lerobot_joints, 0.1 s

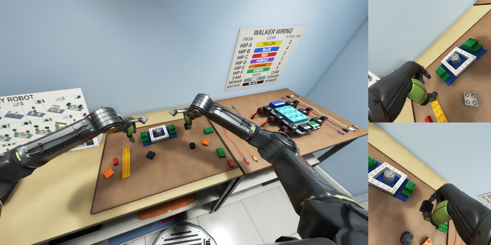R joints 62 26 -58 97 38 -84 47, 564 -83 93, 0 0 -100, 99 15 0, 15, tips 15 26 124, 15 67 125, 7 45 62, -10 43 56, -22 42 51. L joints 70 48 -71 114 44 -83 65, 515 183 101, 1 1 -100, -100 -5 -1, 26, tips 15 -18 124, 15 -75 125, 7 -43 71, -10 -40 62, -22 -40 55. Torso joints 393. Base. Camera 106 -9 546, 72 -9 -69, -12 -99 0
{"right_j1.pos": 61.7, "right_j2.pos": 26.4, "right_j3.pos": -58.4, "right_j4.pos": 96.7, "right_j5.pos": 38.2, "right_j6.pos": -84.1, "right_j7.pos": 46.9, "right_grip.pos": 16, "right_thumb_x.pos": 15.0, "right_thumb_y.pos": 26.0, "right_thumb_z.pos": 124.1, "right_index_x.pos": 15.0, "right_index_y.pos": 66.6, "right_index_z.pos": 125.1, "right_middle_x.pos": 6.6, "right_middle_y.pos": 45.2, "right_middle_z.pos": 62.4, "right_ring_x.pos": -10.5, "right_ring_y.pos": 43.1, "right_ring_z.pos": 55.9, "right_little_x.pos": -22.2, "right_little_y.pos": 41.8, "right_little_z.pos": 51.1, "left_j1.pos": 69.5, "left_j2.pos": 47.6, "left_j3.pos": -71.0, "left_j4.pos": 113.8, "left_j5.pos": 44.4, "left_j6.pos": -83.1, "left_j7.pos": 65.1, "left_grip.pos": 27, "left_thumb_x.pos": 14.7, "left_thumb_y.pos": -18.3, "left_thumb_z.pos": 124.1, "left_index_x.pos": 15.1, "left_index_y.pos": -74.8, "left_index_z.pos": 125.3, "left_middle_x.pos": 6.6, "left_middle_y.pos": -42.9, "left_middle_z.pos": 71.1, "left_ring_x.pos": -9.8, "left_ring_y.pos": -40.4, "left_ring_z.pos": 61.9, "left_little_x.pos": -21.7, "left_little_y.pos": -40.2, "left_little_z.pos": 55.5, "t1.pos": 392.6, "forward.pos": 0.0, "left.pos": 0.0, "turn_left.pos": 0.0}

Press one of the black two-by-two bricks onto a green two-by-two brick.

{"right_j1.pos": 64.2, "right_j2.pos": 18.2, "right_j3.pos": -60.3, "right_j4.pos": 87.0, "right_j5.pos": 36.7, "right_j6.pos": -81.2, "right_j7.pos": 44.5, "right_grip.pos": 0, "right_thumb_x.pos": 17.1, "right_thumb_y.pos": 48.6, "right_thumb_z.pos": 117.2, "right_index_x.pos": 18.1, "right_index_y.pos": 45.9, "right_index_z.pos": 117.7, "right_middle_x.pos": 6.6, "right_middle_y.pos": 44.5, "right_middle_z.pos": 63.2, "right_ring_x.pos": -10.7, "right_ring_y.pos": 43.3, "right_ring_z.pos": 55.6, "right_little_x.pos": -21.8, "right_little_y.pos": 41.8, "right_little_z.pos": 51.2, "left_j1.pos": 69.2, "left_j2.pos": 54.6, "left_j3.pos": -69.3, "left_j4.pos": 120.1, "left_j5.pos": 49.6, "left_j6.pos": -79.6, "left_j7.pos": 59.3, "left_grip.pos": 28, "left_thumb_x.pos": 14.9, "left_thumb_y.pos": -17.9, "left_thumb_z.pos": 124.1, "left_index_x.pos": 15.1, "left_index_y.pos": -75.7, "left_index_z.pos": 125.6, "left_middle_x.pos": 6.6, "left_middle_y.pos": -43.2, "left_middle_z.pos": 73.3, "left_ring_x.pos": -9.8, "left_ring_y.pos": -40.5, "left_ring_z.pos": 63.1, "left_little_x.pos": -20.9, "left_little_y.pos": -39.2, "left_little_z.pos": 58.2, "t1.pos": 393.3, "forward.pos": 0.0, "left.pos": 0.0, "turn_left.pos": 0.0}
